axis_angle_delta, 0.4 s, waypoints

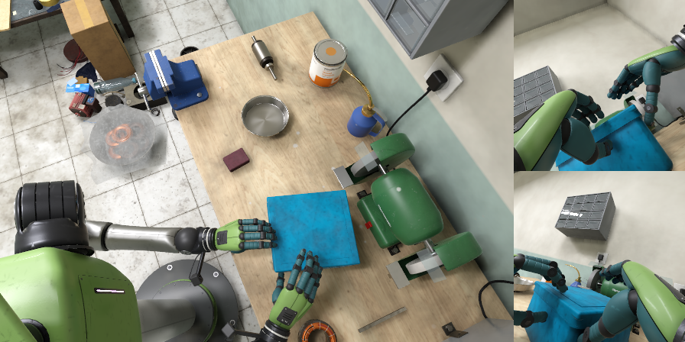R 479 34 116, 42 77 -47, 51 23 83, 96, tips 15 -12 123, 21 106 124, 4 106 125, -13 107 122, -28 104 102. L 438 102 93, 93 -24 -28, -27 8 -96, 38, tips 15 -21 124, 21 -73 125, 4 -74 125, -13 -74 121, -28 -75 109. Camera 380 -16 953, 9 35 -93, 97 -25 -1

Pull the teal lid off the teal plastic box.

right position: 0.0 0.0 0.0; thumb: 0.1 0.0 0.0; index: 0.0 0.0 0.0; middle: 0.0 0.0 0.0; ring: 0.0 0.0 0.0
left position: 0.7 2.2 -0.1; rotation: 0.04 -0.01 1.00 6.6; gripper: 3.8; thumb: 0.0 0.0 0.0; index: 0.0 0.0 0.0; middle: 0.0 0.0 0.0; ring: 0.0 0.0 0.0; little: 0.0 0.0 0.0
